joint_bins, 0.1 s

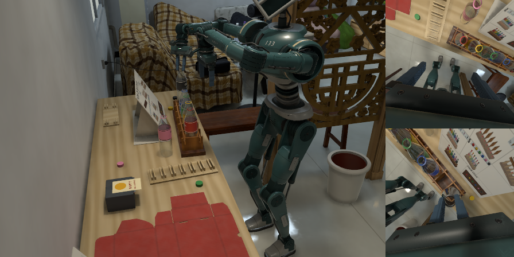R joints 74 85 -66 110 -81 83 -26, 412 -381 301, 18 23 -96, 78 -62 0, 24. L joints 105 19 -86 97 105 -97 79, 413 25 380, 0 0 -100, 0 -100 0, 110. Torso joints 470. Base. Camera 952 1461 971, -27 -83 -48, -94 33 -4

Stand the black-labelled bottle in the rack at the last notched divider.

122 129 125 129 125 120 127 42 128 128 128 128 128 128 128 255 128 128 128 128
